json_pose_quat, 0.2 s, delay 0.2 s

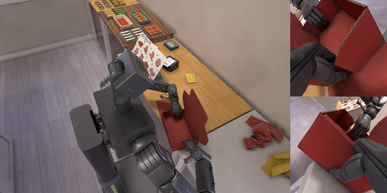R 375 -114 843, 5 20 -98, 20 96 21, 7, tips 13 28 105, 18 49 103, 4 48 104, -10 48 102, -23 50 92. L 451 120 842, 10 -2 -99, 20 98 0, 0, tips 11 -31 104, 17 -42 104, 4 -43 105, -11 -46 102, -23 -47 91. Base. Camera -66 -405 1884, 30 57 -77, 89 -46 1
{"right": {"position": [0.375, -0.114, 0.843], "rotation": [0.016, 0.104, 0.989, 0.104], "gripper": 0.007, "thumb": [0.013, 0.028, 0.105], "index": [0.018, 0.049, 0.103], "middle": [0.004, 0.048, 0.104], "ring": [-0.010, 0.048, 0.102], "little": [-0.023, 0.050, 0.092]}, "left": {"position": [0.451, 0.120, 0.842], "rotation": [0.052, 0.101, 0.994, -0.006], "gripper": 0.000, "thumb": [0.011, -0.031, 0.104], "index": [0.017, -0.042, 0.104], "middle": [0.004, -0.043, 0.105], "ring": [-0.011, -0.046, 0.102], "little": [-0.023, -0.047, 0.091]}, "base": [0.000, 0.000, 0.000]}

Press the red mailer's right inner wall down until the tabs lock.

{"right": {"position": [0.376, -0.115, 0.841], "rotation": [0.016, 0.105, 0.989, 0.105], "gripper": 0.000, "thumb": [0.014, 0.046, 0.099], "index": [0.018, 0.047, 0.102], "middle": [0.004, 0.046, 0.103], "ring": [-0.010, 0.046, 0.101], "little": [-0.023, 0.049, 0.092]}, "left": {"position": [0.454, 0.119, 0.840], "thumb": [0.014, -0.044, 0.100], "index": [0.017, -0.039, 0.103], "middle": [0.003, -0.037, 0.101], "ring": [-0.010, -0.044, 0.101], "little": [-0.022, -0.046, 0.091]}}
